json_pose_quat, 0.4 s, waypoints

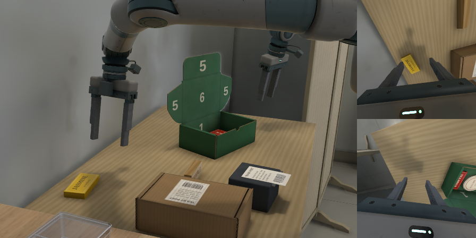R 583 -285 132, 17 0 -98, 0 100 0, 64. L 635 454 132, -5 17 -99, -97 -25 0, 90. Base. Camera -282 1215 573, 63 -72 -31, -75 -66 3
{"right": {"position": [0.583, -0.285, 0.132], "rotation": [0.088, -0.001, 0.996, -0.002], "gripper": 0.064}, "left": {"position": [0.635, 0.454, 0.132], "rotation": [0.052, -0.786, 0.612, 0.069], "gripper": 0.090}, "base": [0.000, 0.000, 0.000]}

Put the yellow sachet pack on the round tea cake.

{"right": {"position": [0.584, -0.284, 0.132]}, "left": {"position": [0.655, 0.527, 0.132], "rotation": [0.043, -0.875, 0.475, 0.078], "gripper": 0.086}}
